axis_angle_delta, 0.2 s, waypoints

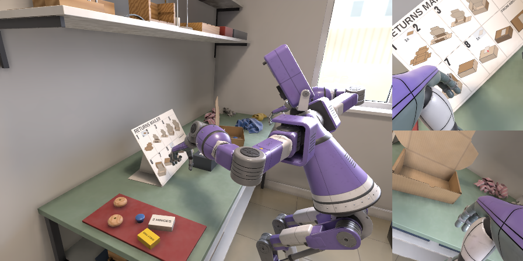R 351 -390 949, 0 1 -100, 100 8 0, 59, tips 15 10 124, 21 84 125, 4 84 125, -12 84 122. L 459 399 911, 0 -1 -100, -99 -14 0, 72, tips 15 -3 124, 24 -90 125, 6 -91 125, -10 -40 66. Base. Camera -183 1052 1410, 61 -71 -34, -75 -66 2

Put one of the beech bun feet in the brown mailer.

right position: 0.0 0.0 0.1; gripper: 6.0; thumb: 0.0 0.0 0.0; middle: 0.0 0.0 0.0; ring: 0.0 0.0 0.0
left position: 0.1 5.7 -0.2; rotation: 0.17 -0.07 0.98 4.1; gripper: 7.2; thumb: 0.0 0.0 0.0; index: 0.0 0.0 0.0; middle: 0.0 0.0 0.0; ring: 0.0 0.0 0.0
base: 0.0 0.0 0.0
